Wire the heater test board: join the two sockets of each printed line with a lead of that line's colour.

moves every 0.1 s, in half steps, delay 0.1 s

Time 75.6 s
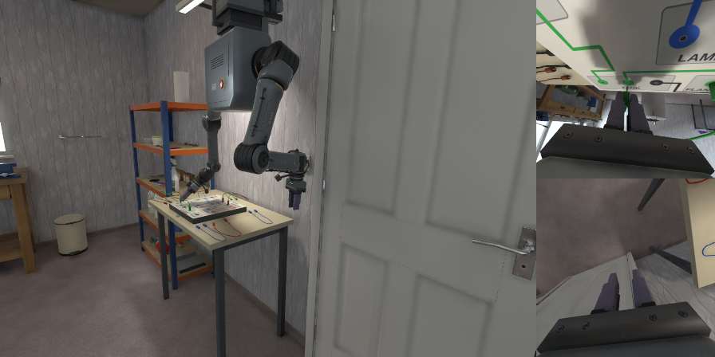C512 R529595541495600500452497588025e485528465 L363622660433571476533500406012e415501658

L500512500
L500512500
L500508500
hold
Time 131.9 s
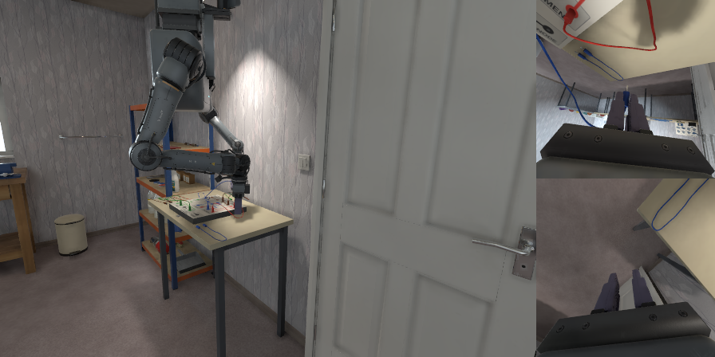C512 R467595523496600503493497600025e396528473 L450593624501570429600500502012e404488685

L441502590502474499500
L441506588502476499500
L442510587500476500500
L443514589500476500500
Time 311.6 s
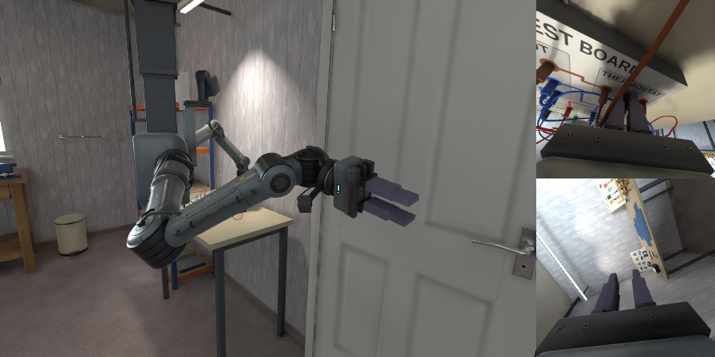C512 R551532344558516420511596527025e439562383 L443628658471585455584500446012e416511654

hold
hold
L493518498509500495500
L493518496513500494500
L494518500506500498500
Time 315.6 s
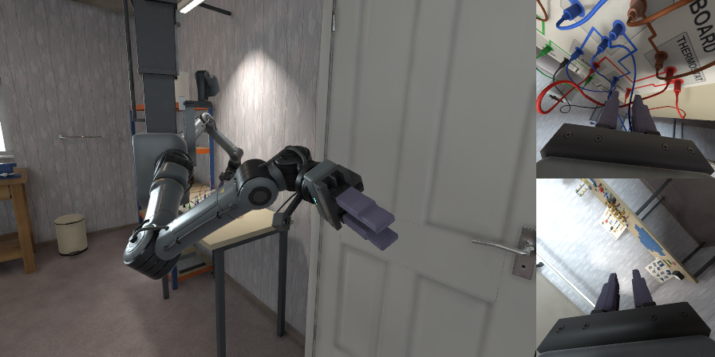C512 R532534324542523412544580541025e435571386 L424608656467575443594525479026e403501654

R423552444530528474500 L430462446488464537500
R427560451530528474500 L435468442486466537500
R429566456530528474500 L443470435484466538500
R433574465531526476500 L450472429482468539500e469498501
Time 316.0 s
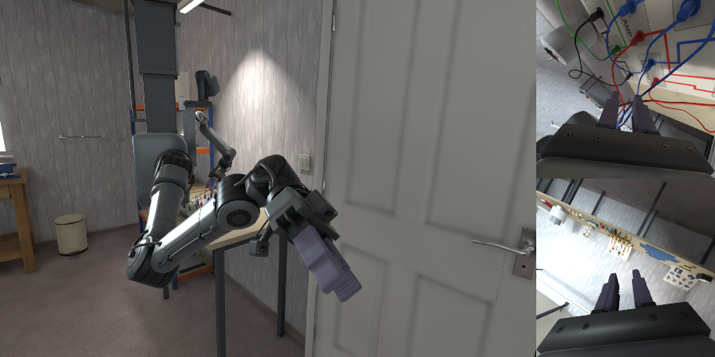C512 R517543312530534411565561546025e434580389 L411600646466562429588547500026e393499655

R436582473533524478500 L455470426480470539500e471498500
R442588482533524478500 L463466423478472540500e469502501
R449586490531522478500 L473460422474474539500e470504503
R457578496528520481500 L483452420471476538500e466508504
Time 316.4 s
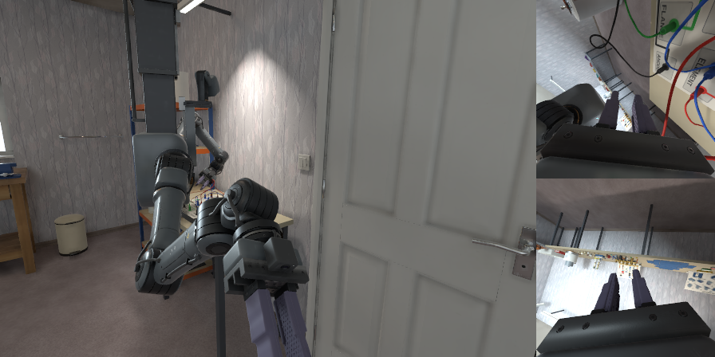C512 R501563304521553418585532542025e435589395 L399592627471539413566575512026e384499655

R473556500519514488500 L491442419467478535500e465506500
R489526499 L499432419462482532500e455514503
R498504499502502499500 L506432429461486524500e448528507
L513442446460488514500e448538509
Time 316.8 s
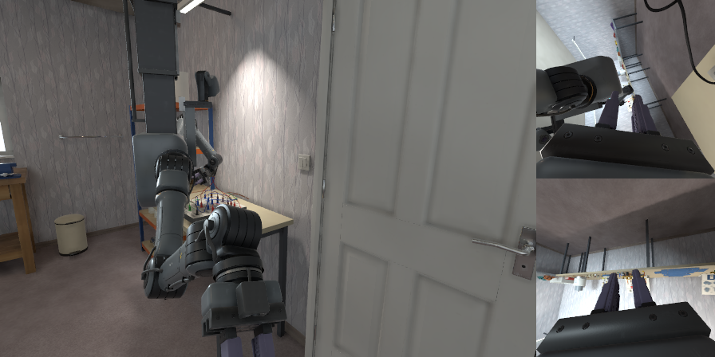C512 R494575304518563425591518537025e436594400 L396579609480509402541591500026e375501656

L517450458461490508500e441552511
L516460468462492499500e453556512
L512472478464494490500e475552516
L509484487477496492500
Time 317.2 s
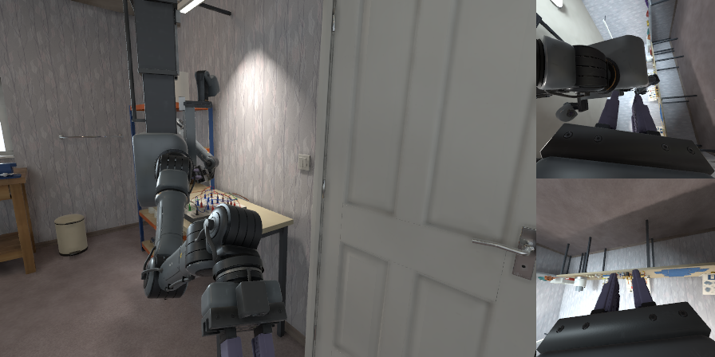C512 R494575304518563425591518537025e436594400 L399569600487482403536591478026e363512658

L503496497491498497500
hold
hold
hold
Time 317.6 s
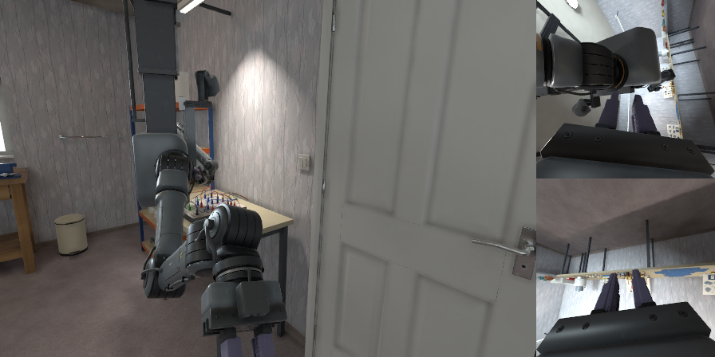C512 R494575304518563425591518537025e436594399 L400566597488468406540585466026e363516659

hold
R500496500 L500496500
R500488500e498486499 L500488500e498492501
R500476500e498474499 L500478500e500478500
R500468500e498466501 L500468500e500468500
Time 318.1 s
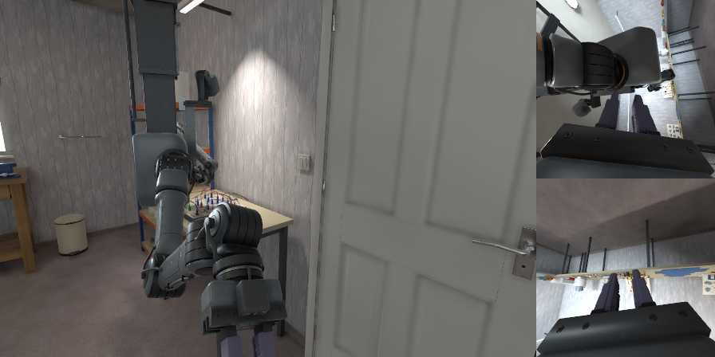C512 R494574304518563425591518537025e436593399 L400564597488468406540585466026e362515659

R502462499e502462499 L500460500e498464501
R500452500e504458499 L500452500e493460498
R500452500e504458499 L502454499e493460498
R500456500e502458499 L500458500e498460499
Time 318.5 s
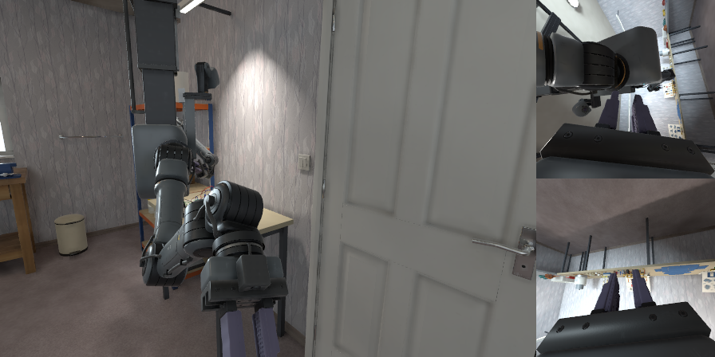C512 R494565304518563425591518537025e436585399 L400555597488468406540585466026e361507659

R500460500e500460500 L500460500e500462500
R500460500e500460500 L500460500e500460500
R500462500e498460501 L500462500e502462501
R500462500e498460501 L500462500e501462502
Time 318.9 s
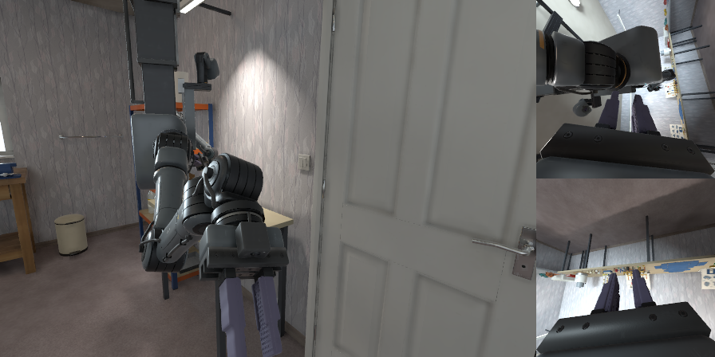C512 R494556304518563425591518537025e437575399 L401547597488468406540585466026e361497659

R500460500e500460500 L500460500e500460500
R500460500e500462500 L500460500e500460500
R500464500e498462501 L500462500e500462500
R500462500e498462501 L500462500e500462500
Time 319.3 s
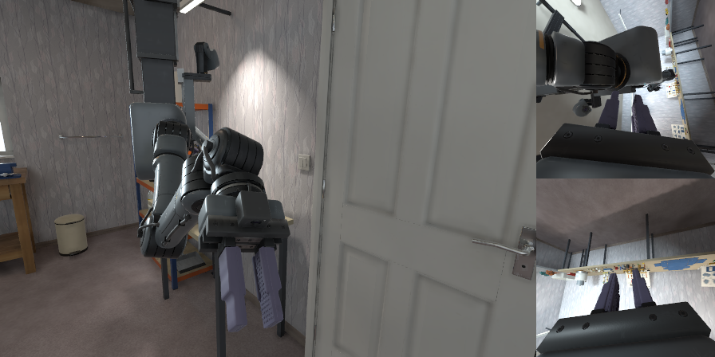C512 R494547304518563425591518537025e437566399 L401538597488468406540585466026e361488659

R500462500e500462500 L500464500e501462502
R501462502e500462500 L500462500e500462500
R500460500e500462500 L500460500e500462500
R500460500e500462500 L500460500e500462500
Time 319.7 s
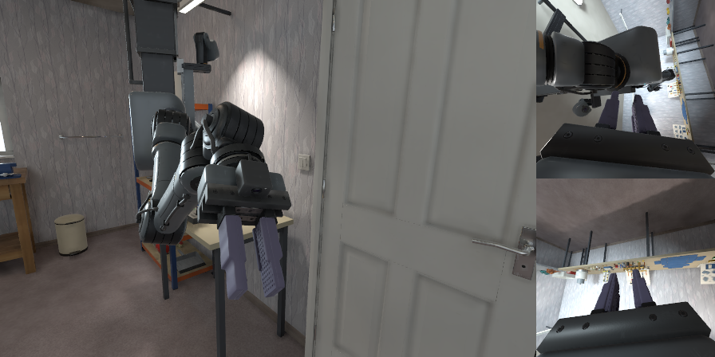C512 R494538304518563425591518537025e436558399 L401528597488468406540585466026e361480659

R502462499e500462500 L500462500e500462500
R500464500e500462500 L500464500e500462500
R500464500e498462501 L500464500e500462500
R500462500e498462501 L500462500e500462500
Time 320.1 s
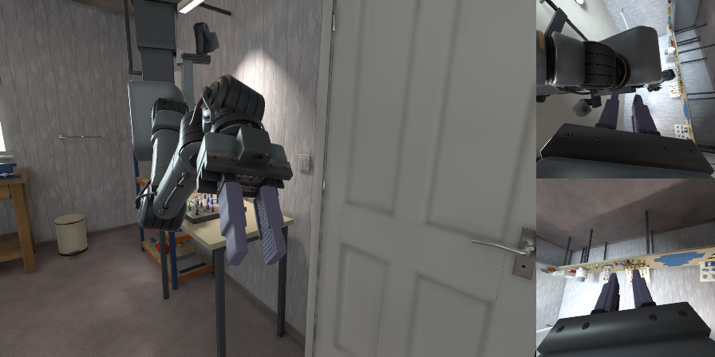C512 R495529304518563425591518537025e437549399 L401520597488468406540585466026e361471659

R500462500e500462500 L500462500e500462500
R500466500e499464502 L500466500e502464501
R500476500e495468504 L500476500e507468504
R500488500e495482504 L500486500e507482502
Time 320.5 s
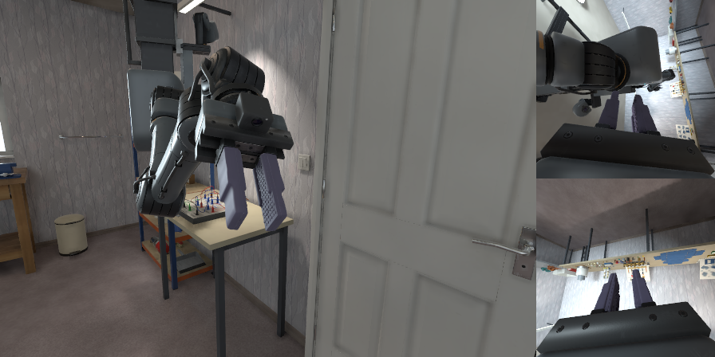C512 R495521304518563425591518537025e436541399 L401512597488468406540585466026e361463659

hold
hold
hold
hold
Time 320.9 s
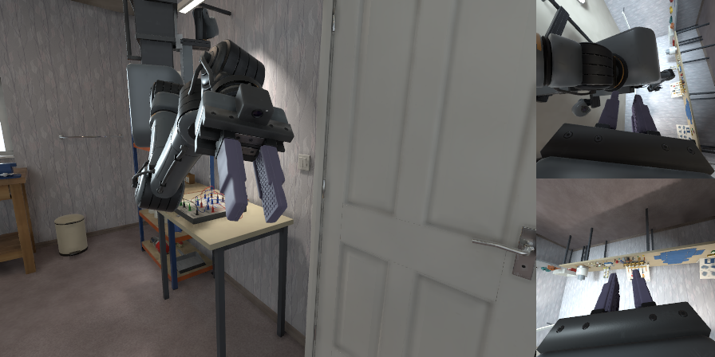C512 R495519304518563425591518537025e436538399 L401510597488468406540585466026e362460659

hold
L500500500 B503501502
B513505509
B527510520
B539515530
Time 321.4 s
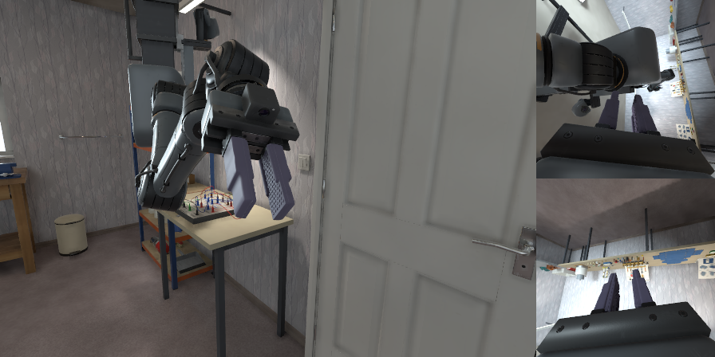C512 R498519306519563425591518538025e439538401 L401510598489468406540585467026e363460661

B545517535
B544517533
B536514527
B523509517
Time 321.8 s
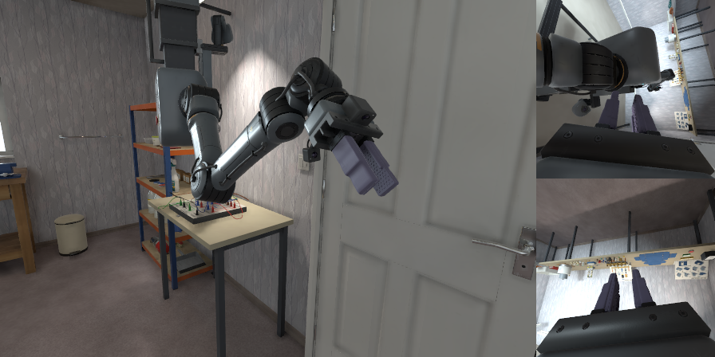C512 R535519331526563427587518547025e466538419 L409510612499468405544585471026e364460669

B510503508
B511502508
B524505518
B539509528
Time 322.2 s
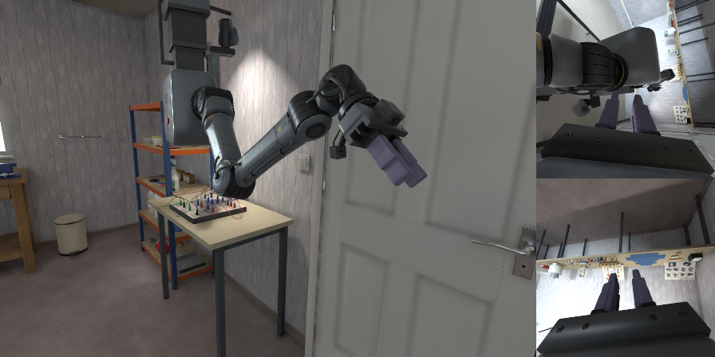C512 R548519341529563428585518550025e477538427 L411510617502468405545585472026e365460673

B547512533
B546512532
B537509527
B524505517
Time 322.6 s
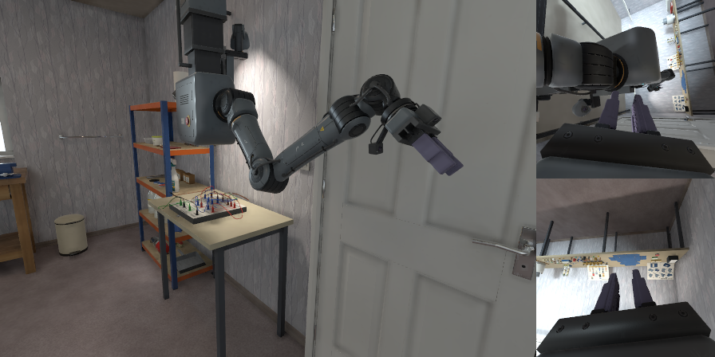C512 R582519368536563431580518558025e501538446 L419510630511468406547585477026e367460680

hold
B500500501
B499500501
B502500502
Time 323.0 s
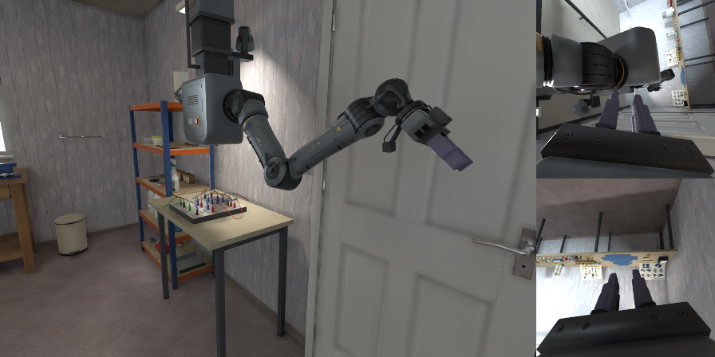C512 R592519377538563432578518560025e509538452 L421510633514468406548585478026e368460683

B504501502
B506501503
B506500504
B507500505
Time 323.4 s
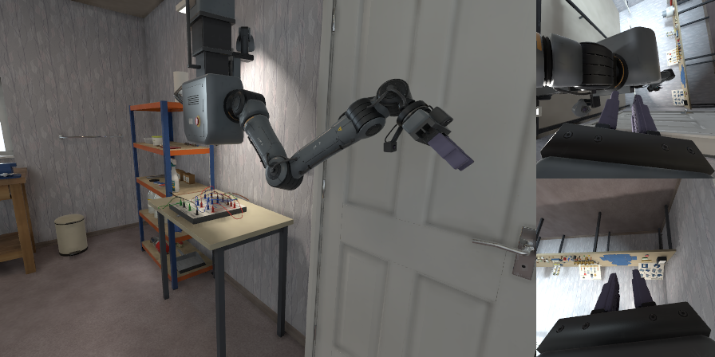C512 R594519379538563433577518561025e511538454 L422510634515468406548585479026e368460683

B508501506
B509501506
B509501506
B509501506
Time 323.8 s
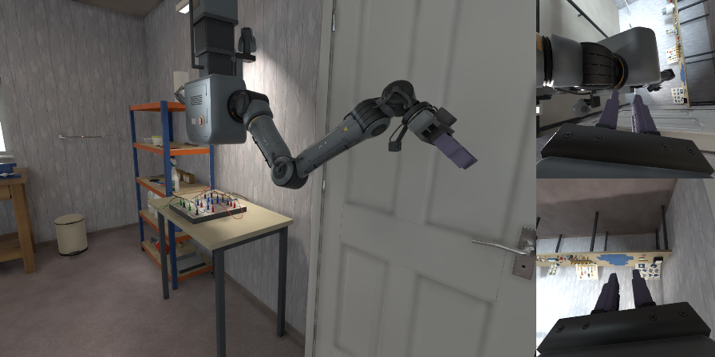C512 R600519384540563433576518562025e516538457 L423510636517468407548585480026e368460684

B509501507
B510500507
B510500507
B510501508
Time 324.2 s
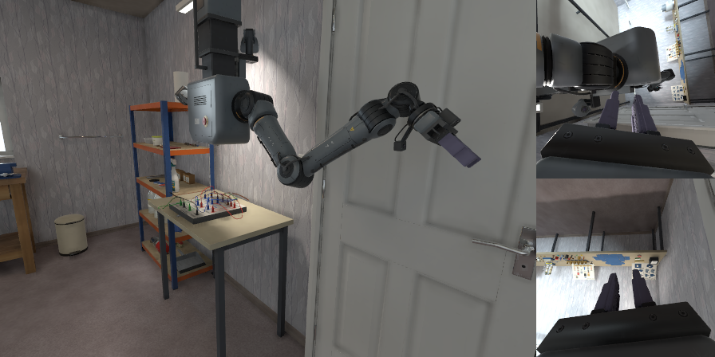C512 R607519390541563434575518564025e521538462 L425510639518468407549585481026e369460685

B511501508
B511501507
B510501506
B509501507
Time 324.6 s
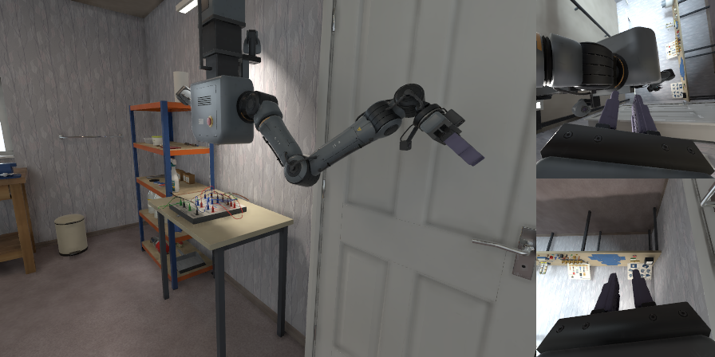C512 R614519397542563435573518565025e527538467 L427510641521468407549585482026e370460687

B508501507
B508501506
B508500505
B507500505
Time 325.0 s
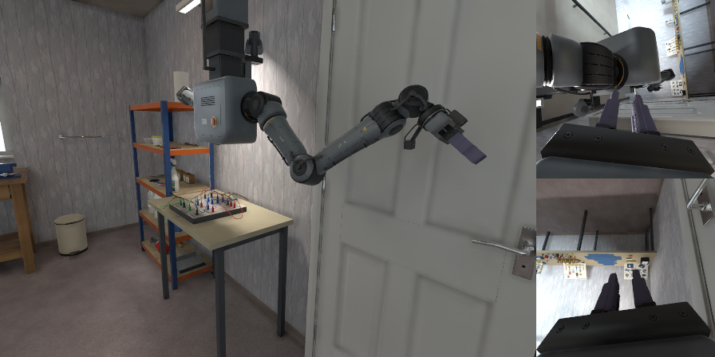C512 R620519403544563436572518567025e532538471 L428510644522468408550585483026e370460688

B506500504
B505501503
B504501503
B503500502
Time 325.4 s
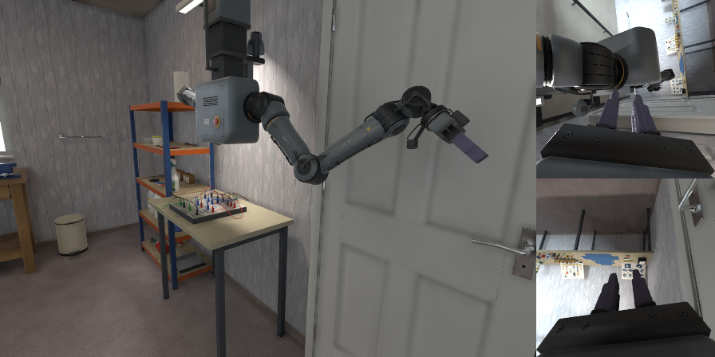C512 R624519406544563436571518568025e535538474 L429510645524468408550585483026e371460689

hold
B501500501
hold
hold
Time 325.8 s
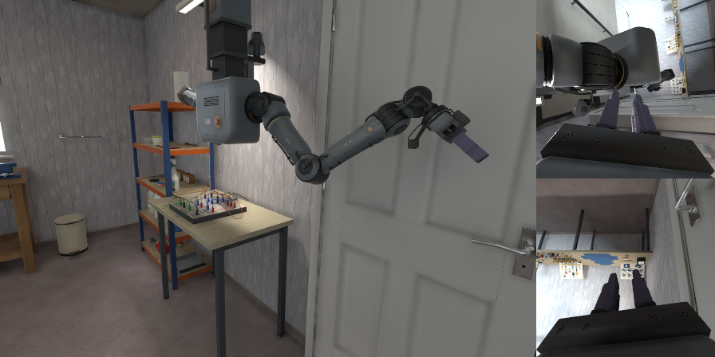C512 R626519408545563437571518568025e536538475 L429510645524468408550585484026e371460689

hold
hold
hold
hold
hold
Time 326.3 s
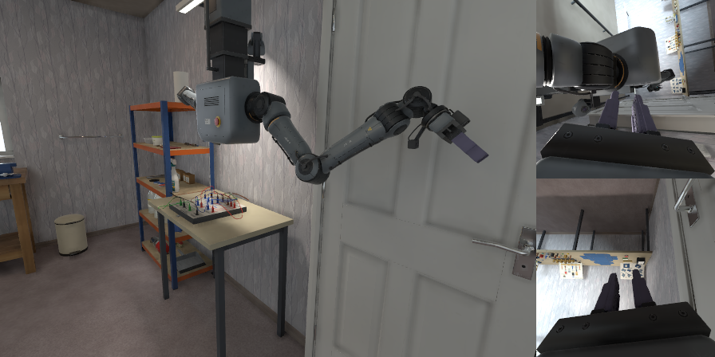C512 R626519408545563437571518568025e536538475 L429510646524468408550585484026e371460689

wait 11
L508526525505496515500
L517554552509492529500
L520568568511488537500e482544498
L519574576510486543500e478540496
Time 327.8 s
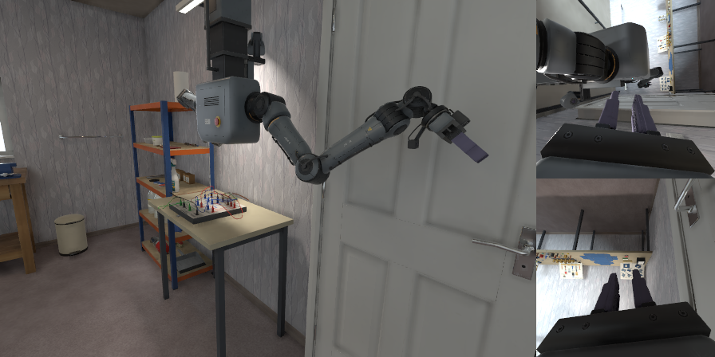C512 R626519408545563437571518568025e536538475 L431516651530475408541591488026e370465690

L517580578508484547500e484544498
L515584578503482549500e490544499
L511586575501482548500
L505588571500482546500
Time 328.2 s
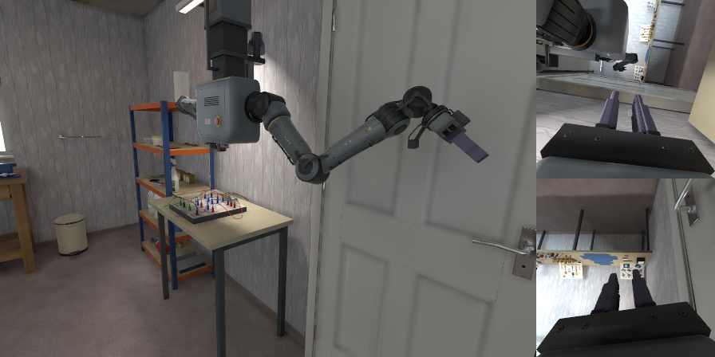C512 R626519408545563437571518568025e536538475 L435534668547493412507600496026e367474689

L503590571498480546500
L501592568497480548500
L498590566495480548500
L496588564494478546500
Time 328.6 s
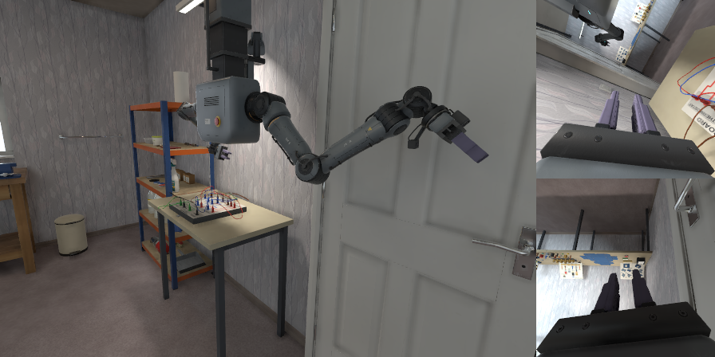C512 R626519408545563437571518568025e536538475 L437554684558511419472596493026e368484691

L492588562494478546500
L490584559491478547500
L490582557492476545500
L487580555492474545500
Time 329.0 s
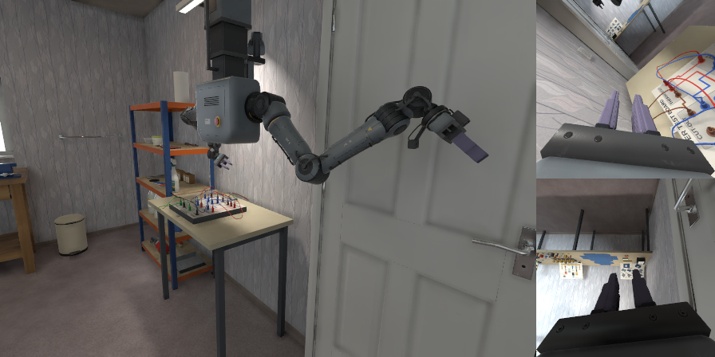C512 R626519408545563437571518568025e536538475 L435573697564528428442579480026e372491694

L485576553492474545500
L485574553492474543500
L483572551490474543500
L481572548490474543500e531532511
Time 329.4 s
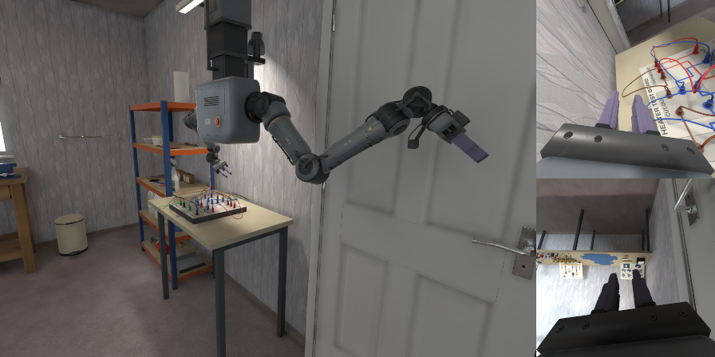C512 R626519409545563437571518568025e536538475 L432592711564548440424550459026e377498696

L481574550492472543500
L479572550494472544500
L478570544494472540500
L480564542495472536500
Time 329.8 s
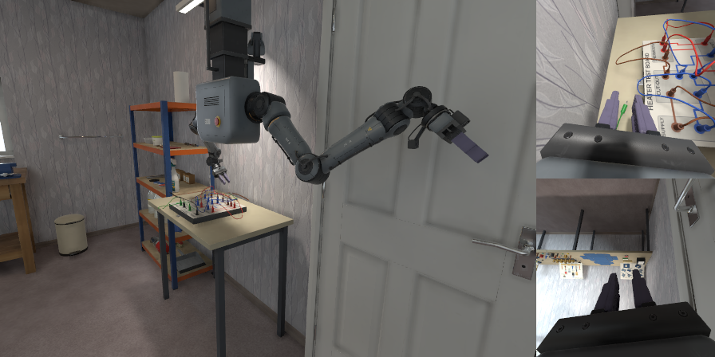C512 R626519408545563437571518568025e536538475 L427609722557564449423521440026e385507698

L483550535497478530500
L487536529500482524500
L490526523500486518500
L490518517499490514500e526520500
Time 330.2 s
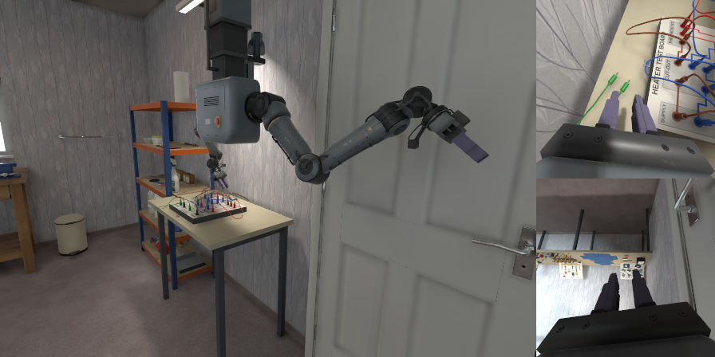C512 R626519409545563437571518568025e536538475 L424619729551574456432504427026e392514699

L495508510499494508500e518514502
hold
hold
hold
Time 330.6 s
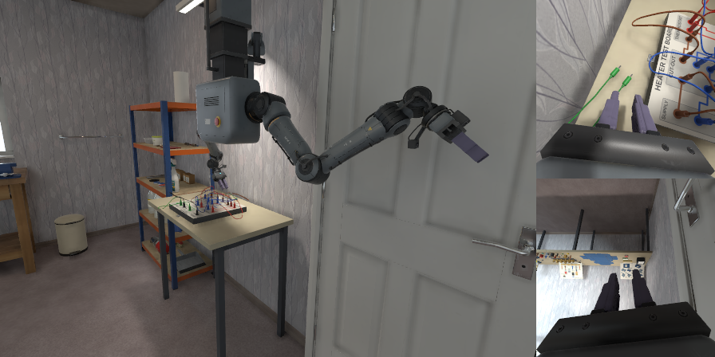C512 R626519408545563437571518568025e536538475 L423620730548577458434500425026e396517699

L502500500
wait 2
L524516480498500498508e499514494
L548530460496502498500e497526486
L555542453495502493500e515536487
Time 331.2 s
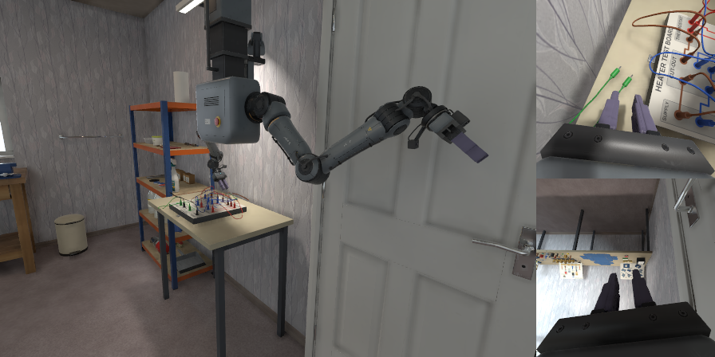C512 R626519409545563437571518568025e536538475 L425622729549576458434500425026e396518698

L546546460493502491500e541544490
L529546475495502493500e557544491
L515540491496500496500e555538491
L504530500
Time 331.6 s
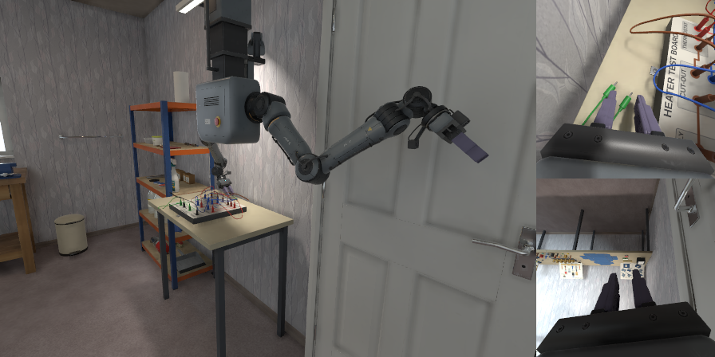C512 R626519408545563437571518568025e536538475 L435632720552572453433500426034e404527696

L500522502
hold
L500502500
hold
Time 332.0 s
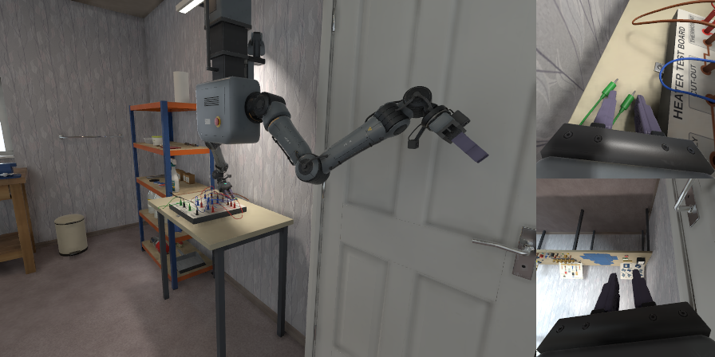C512 R626519408545563437571518568025e536538475 L435636720552571452433500426034e410532694

hold
L500500500500500500467
hold
hold
hold
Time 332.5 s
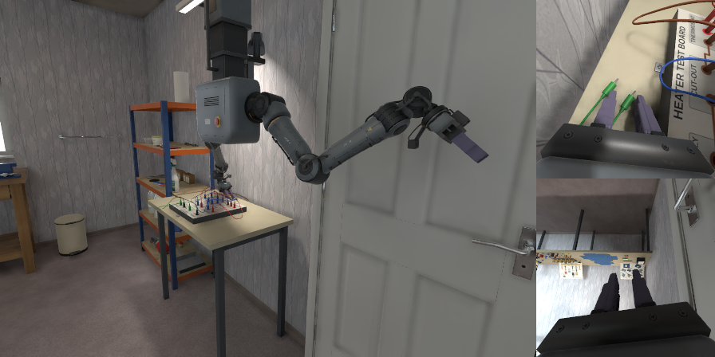C512 R626519408545563437571518568025e536538475 L435636720552571453433500426034e409531694

hold
hold
hold
hold
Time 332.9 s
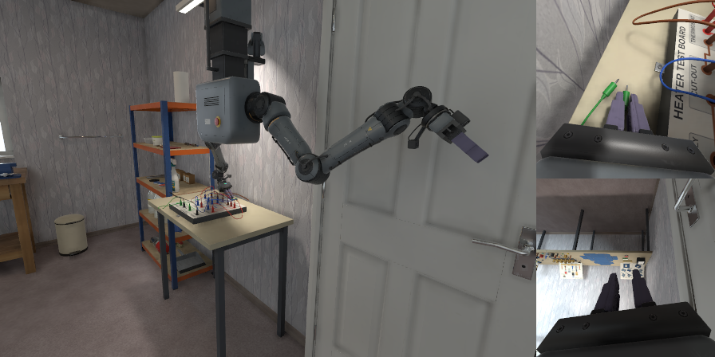C512 R626519408545563437571518568025e536538475 L435636720552571453433500426012e409531694

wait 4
L494468501e481482508
L490438501
L486434503502500504500
L486444503505502507500e406456495
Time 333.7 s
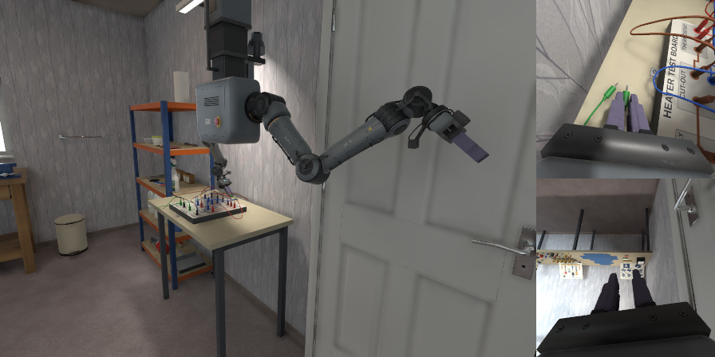C512 R626519408545563437571518568025e536538475 L434630721552571453433500425012e404528696

L486450503507502507500e408450491
L487452507507500507500
L483450510511502511500
L471438513520512520500
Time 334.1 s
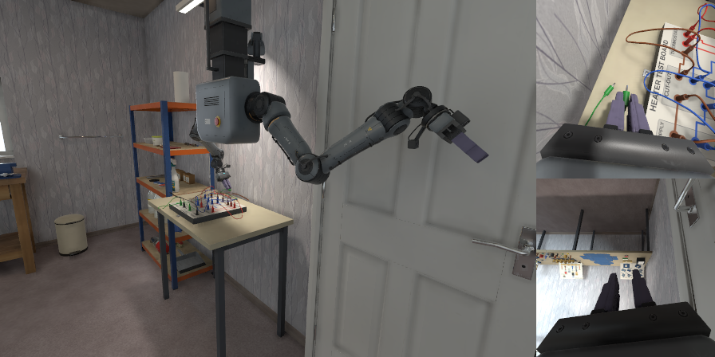C512 R626519408545563437571518568025e536538475 L431619721548576457433500426012e385518694

L462434518526522525500
L461446524528530525500
L463464525528538523500
L461476524528542519500
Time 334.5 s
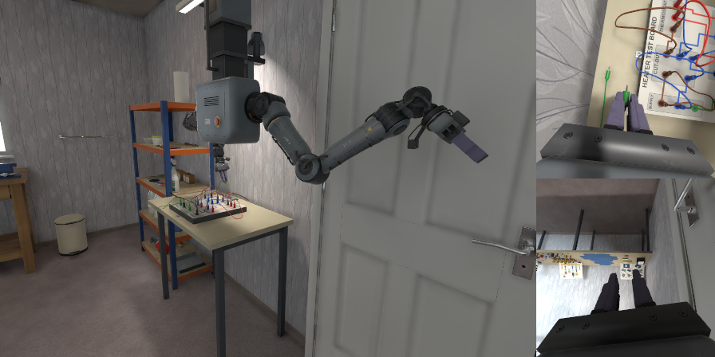C512 R626519409545563437571518568025e536538475 L423605727525592468420501440012e375501694

L458484524529542517500
L458488520529542515500
L460492514529544511500
L459494508529544507500
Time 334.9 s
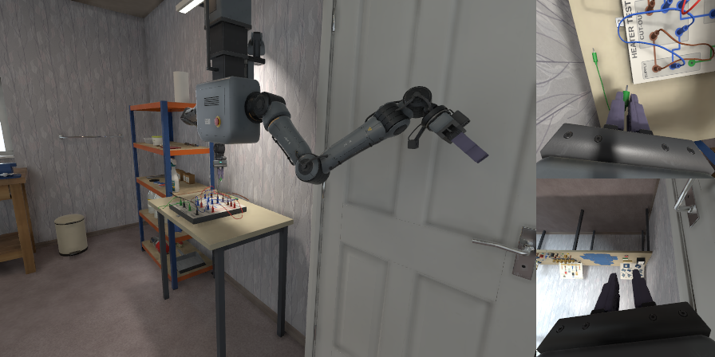C512 R626519409545563437571518568025e536538475 L415601731506598483406500465012e373492694

L458496502530544505500
L460496496530544503500
L461498488528544499500
L457500484526546497500
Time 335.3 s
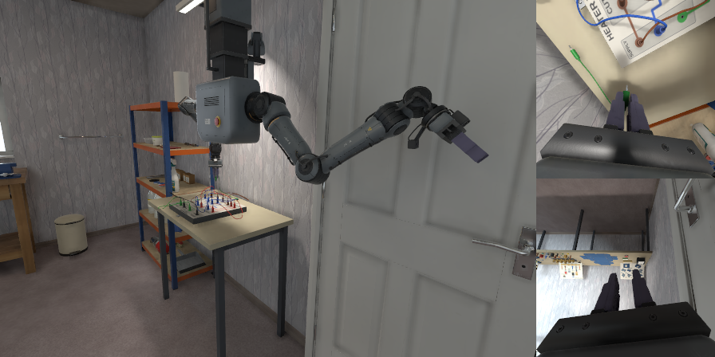C512 R626519409545563437571518568025e536538475 L406600732500600505400500499012e370476692

L458502480527546495500
L458504476527544491500
L460506476525544488500
L458508474525546486500
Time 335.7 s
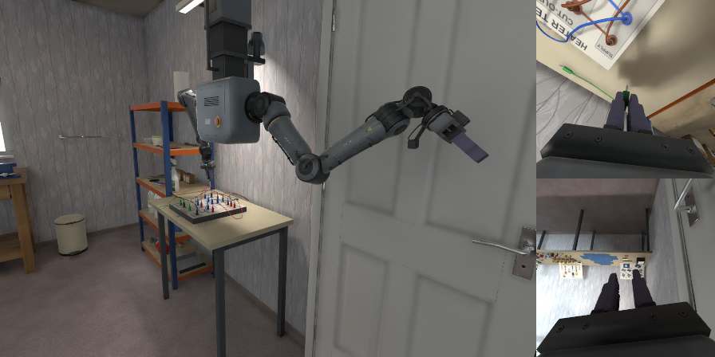C512 R626519408545563437571518568025e536538475 L396601727509597524406500534012e370463689

L460510472524548484500
L461512470522548484500
L461514468520546482500
L459516466518546480500
